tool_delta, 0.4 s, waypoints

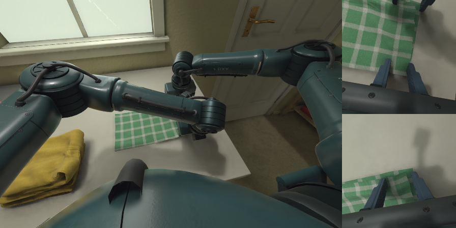R 31 408 418, -4 99 17, 97 0 23, 49. L 66 404 283, -10 88 46, 97 -1 22, 33. Base. Head -14 48. Camera 1227, 0 75 66, 100 0 0

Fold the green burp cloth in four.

R499500502500500500496 L500500502 B500500500
